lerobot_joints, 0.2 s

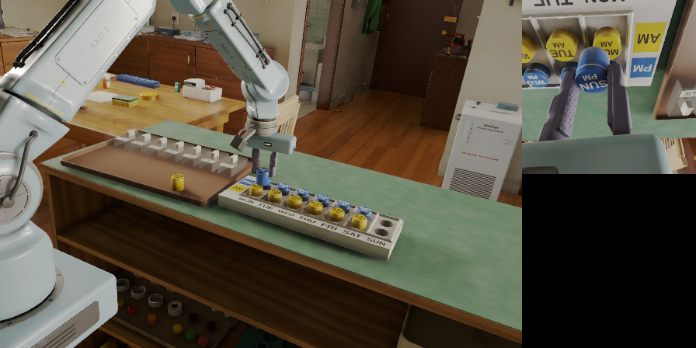R joints 9 39 -11 97 -3 52 -49, 575 -154 93, 1 0 -100, -17 99 0, 29. Torso joints 486. Base. Camera -247 -546 469, 83 39 -39, 45 -89 8
{"j1.pos": 9.3, "j2.pos": 39.0, "j3.pos": -10.9, "j4.pos": 97.2, "j5.pos": -3.5, "j6.pos": 51.7, "j7.pos": -48.6, "grip.pos": 40, "t1.pos": 486.2, "forward.pos": 0.0, "left.pos": 0.0, "turn_left.pos": 0.0}

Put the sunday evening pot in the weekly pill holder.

{"j1.pos": 14.2, "j2.pos": 41.8, "j3.pos": -11.4, "j4.pos": 91.4, "j5.pos": -4.7, "j6.pos": 55.3, "j7.pos": -51.9, "grip.pos": 35, "t1.pos": 486.2, "forward.pos": 0.0, "left.pos": -0.1, "turn_left.pos": 0.0}
